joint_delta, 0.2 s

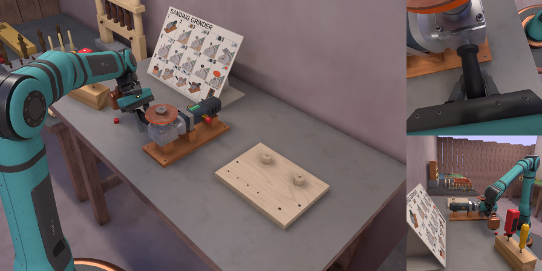R joints -68 4 110 -24 85 -47, 349 467 54, 26 -43 -87, -85 -52 0, 36. Base. Camera 341 -538 810, 16 76 -63, 98 -20 0

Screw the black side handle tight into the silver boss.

R496493503502505503500 B500500500
